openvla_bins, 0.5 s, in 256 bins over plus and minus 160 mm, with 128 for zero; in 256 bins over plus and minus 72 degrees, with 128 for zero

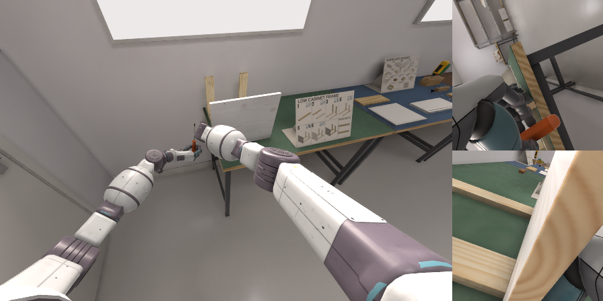R -4 -16 1032, 0 50 86, 98 -18 11, 6, tips 24 39 133, 27 77 135, 9 54 93. L -199 -19 977, 20 -50 85, -97 -22 10, 19, tips 23 -40 152, 34 -80 154, 9 -80 154. Base. Head 2 46. Camera 1536, 0 -70 -72

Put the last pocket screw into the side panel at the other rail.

128 133 112 144 127 133 14 128 128 128 128 128 128 128 128 128 128 128 128 128 128 128 11 128 128 128 128 128 128 128 128 128 128 128 128 128 128
